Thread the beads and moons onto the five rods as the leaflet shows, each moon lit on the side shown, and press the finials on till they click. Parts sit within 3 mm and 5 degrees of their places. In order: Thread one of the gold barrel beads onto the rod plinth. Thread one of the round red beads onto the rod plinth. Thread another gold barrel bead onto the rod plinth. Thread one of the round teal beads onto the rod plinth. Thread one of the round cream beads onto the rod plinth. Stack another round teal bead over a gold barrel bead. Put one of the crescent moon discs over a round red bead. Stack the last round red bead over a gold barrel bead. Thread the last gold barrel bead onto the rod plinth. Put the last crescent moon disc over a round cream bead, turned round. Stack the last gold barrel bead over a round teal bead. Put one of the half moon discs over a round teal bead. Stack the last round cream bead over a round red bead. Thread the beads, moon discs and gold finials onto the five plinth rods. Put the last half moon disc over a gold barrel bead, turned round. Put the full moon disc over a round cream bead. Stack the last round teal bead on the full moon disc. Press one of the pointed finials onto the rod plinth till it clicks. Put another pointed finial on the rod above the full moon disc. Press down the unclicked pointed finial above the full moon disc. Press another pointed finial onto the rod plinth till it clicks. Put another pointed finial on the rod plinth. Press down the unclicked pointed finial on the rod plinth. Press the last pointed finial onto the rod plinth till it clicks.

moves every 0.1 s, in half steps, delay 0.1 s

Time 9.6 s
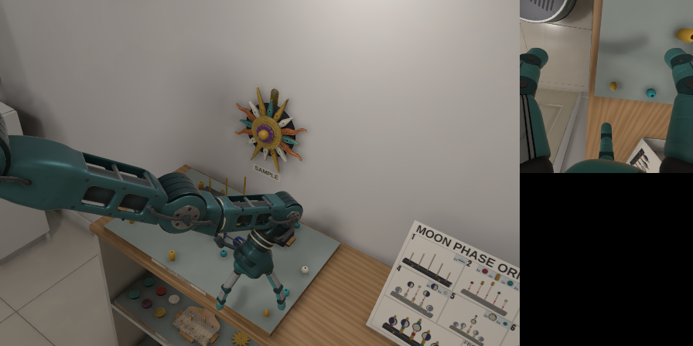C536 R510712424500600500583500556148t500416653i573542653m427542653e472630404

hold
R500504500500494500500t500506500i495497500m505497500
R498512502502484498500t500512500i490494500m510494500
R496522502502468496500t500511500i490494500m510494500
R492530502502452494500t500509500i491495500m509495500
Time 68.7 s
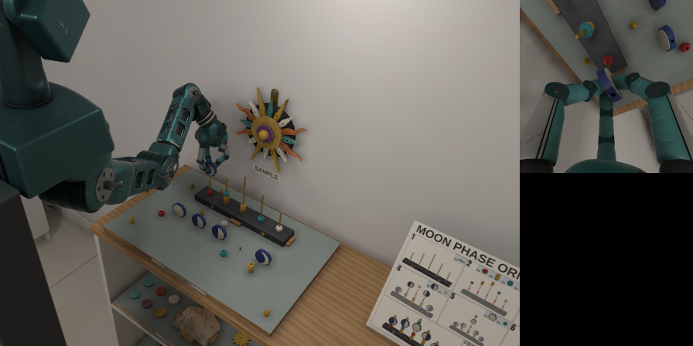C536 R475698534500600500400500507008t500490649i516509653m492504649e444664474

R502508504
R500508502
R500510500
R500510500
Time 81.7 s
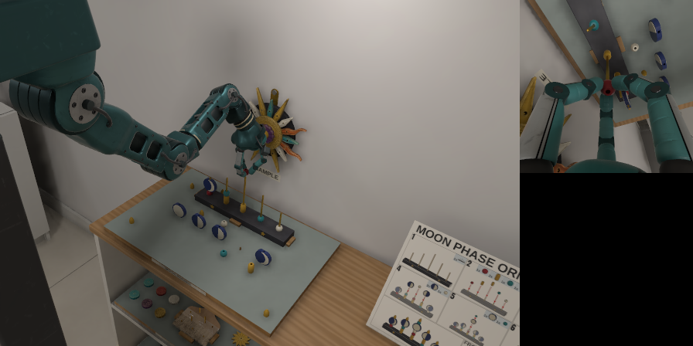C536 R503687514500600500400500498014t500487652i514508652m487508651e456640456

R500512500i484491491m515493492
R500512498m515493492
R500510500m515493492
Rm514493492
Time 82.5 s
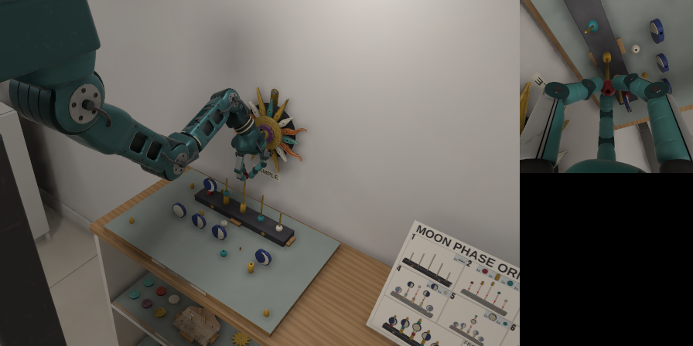C536 R504690514500600500400500498014t500486652i514508652m487508651e456640456

R500522500m515494492
R500546500m515494492
R500570500m515494492
R500582500m515494492
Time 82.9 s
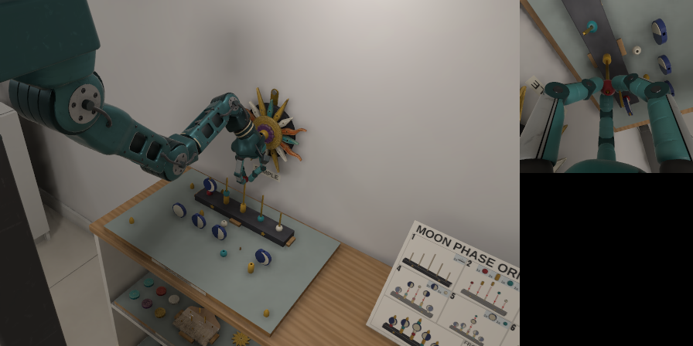C536 R504697514499600500400499498014t500486652i514508652m487508651e456640455

R500580500m515494492
R500570500t500508496i487492493m512495494
R500544500t500503499i495497498m505498498
R500520500t500499500i501500500m499500500
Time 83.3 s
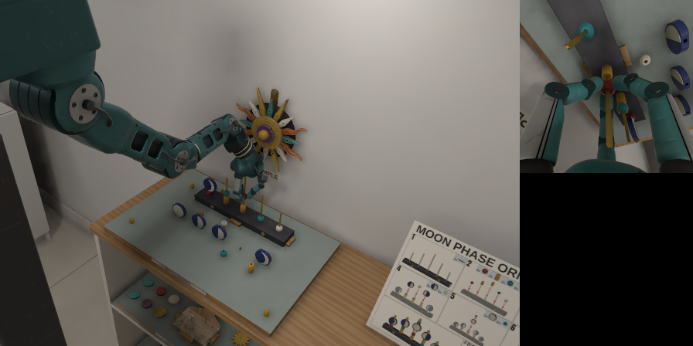C536 R503713514499600499400499498014t500486652i515508652m487508651e457638457

R500506502t500499500
Rt500498500i501501500m499501500
R500500500i502501500m498501500
Rt500494500i504502500m496503500
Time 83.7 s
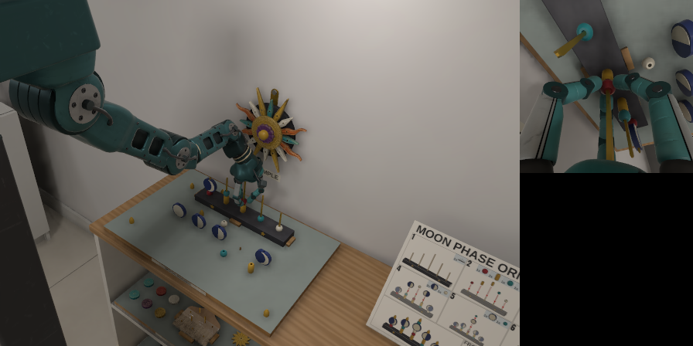C536 R503714514500600500400500498018t500484652i517510652m485509652e457638458

Rt500494500i504503500
Rt500495500i502501500m497502500
R500498500
R498490498t500499500m499501500
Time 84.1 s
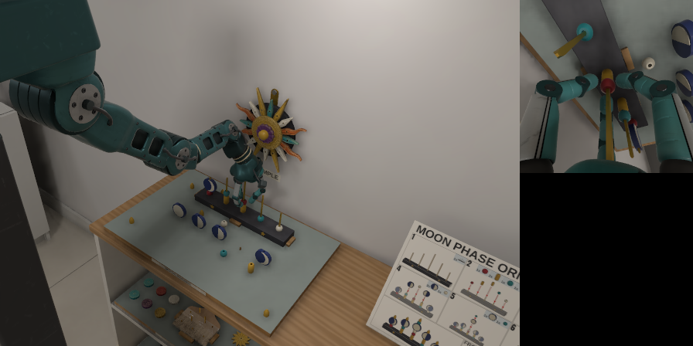C536 R503714514500600500400500498028t500478652i520512652m481511652e457638458

R496484496t500501500i499499500m500500501
R493484490t500503499i497498499m503498499
R489486481500500498500t500501500i499500500m501500500
R482488465
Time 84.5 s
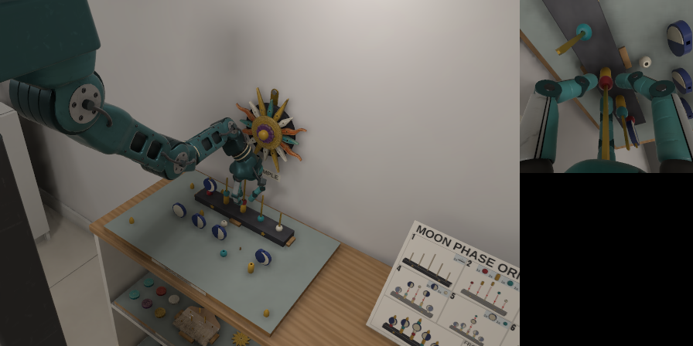C536 R502711513500600500400500498025t500479652i518511652m482510652e454642454

R477488451
R478492427
R483498405
R500508394
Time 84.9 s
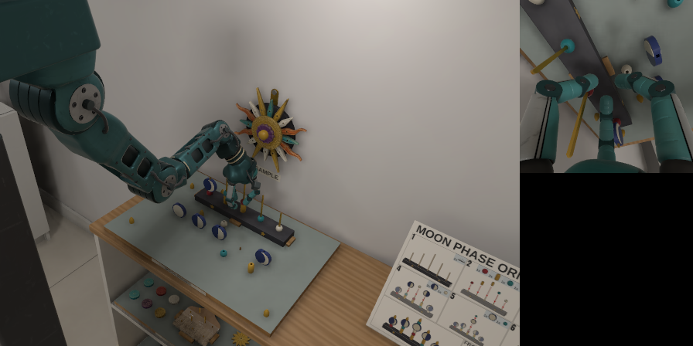C536 R499709503501600500400501498026t500479652i519511652m482511652e450651444

R518514393
R532520396498500502500
R539526400
R543528404500502502500
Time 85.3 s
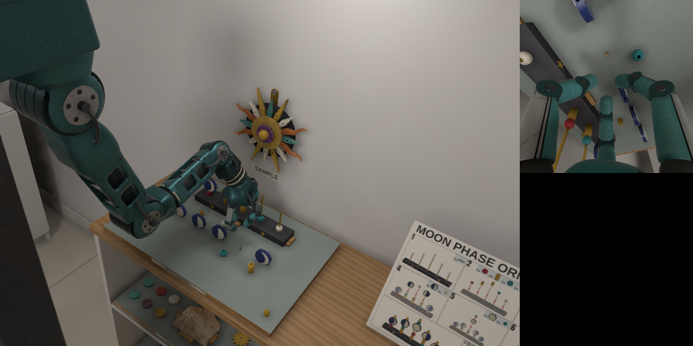C536 R502712477500600500400500498026t500479652i519511652m482511652e445660423

R543528408
R532526424
R521524445
R510516470
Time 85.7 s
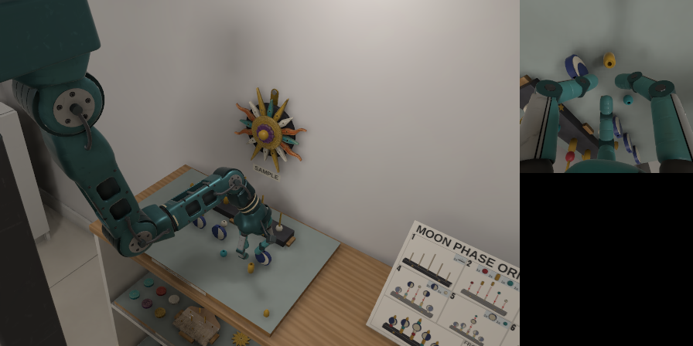C536 R510718460499600500400499499026t500479652i519511652m482511652e443662415

hold
hold
hold
R502508502500498498500
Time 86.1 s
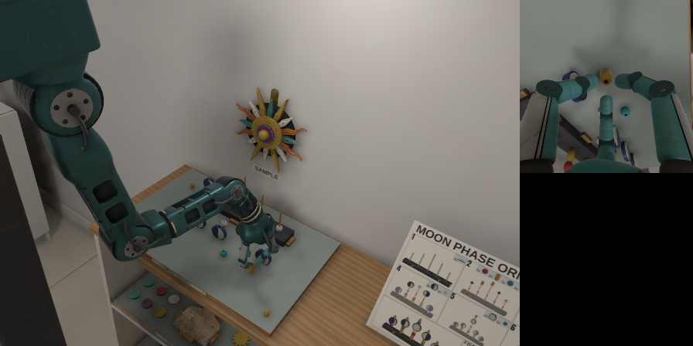C536 R511720457499600500400499499026t500479652i519511652m482511652e443662415

R502518500
R500524500
R500526500t500502500i499499500m502499500
R500520502500500498500t500504500i497498500m503498500
